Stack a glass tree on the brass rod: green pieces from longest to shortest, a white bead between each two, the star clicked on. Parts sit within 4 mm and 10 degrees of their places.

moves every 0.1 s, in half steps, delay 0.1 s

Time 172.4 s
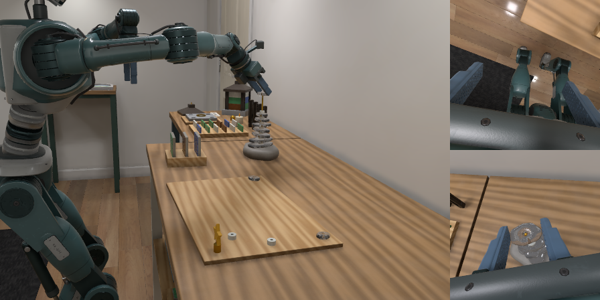C514 R535543610559571539555500417043e473505520 L417539632501600500539500408110e376503693

hold
hold
R499508502
R499516502
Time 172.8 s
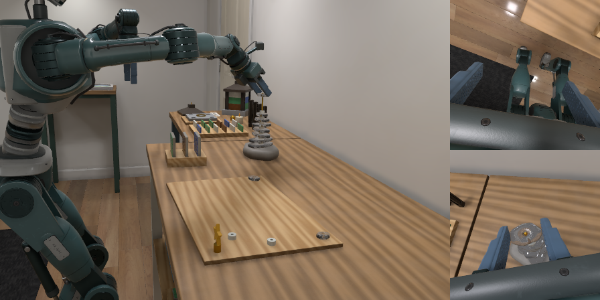C514 R535545610559571539555500417043e473506520 L417539632501600500539500408110e376503693

R500532500
R500542500
R500546500
R500538500
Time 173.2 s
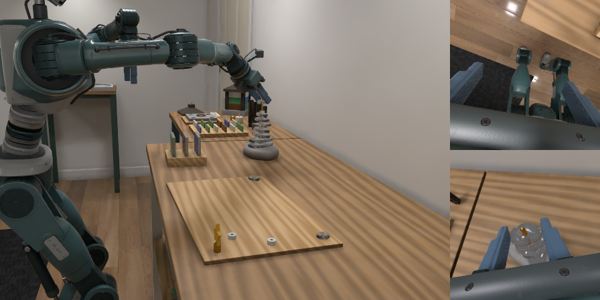C514 R535551610559571539555500417043e474509520 L417539632501600500539500408110e376503693

R500526500
R500516500
R500508500
hold
